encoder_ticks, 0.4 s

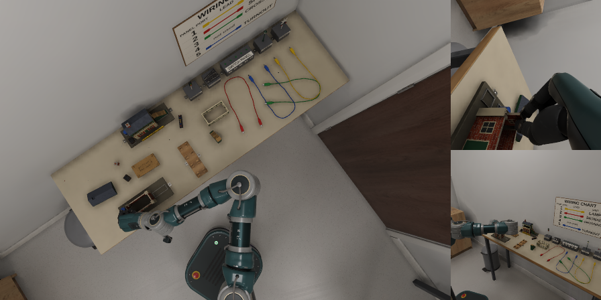R joints 84 66 -104 125 27 -34 17, 535 -140 77, 59 -16 -79, 42 90 14, 0, tips 15 37 125, 17 51 125, 6 45 63, -10 43 56, -22 42 50. Torso joints 628. Base. Camera 276 -451 1277, 6 -9 -99, -84 -54 0
3009,2797,869,3467,2357,1658,2243,0,15,37,125,17,51,125,6,45,63,-10,43,56,-22,42,50,628,0,0,2048

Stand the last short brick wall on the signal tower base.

2986,2793,873,3458,2331,1665,2256,0,17,49,121,17,46,123,6,45,62,-10,43,56,-21,42,51,628,0,0,2048
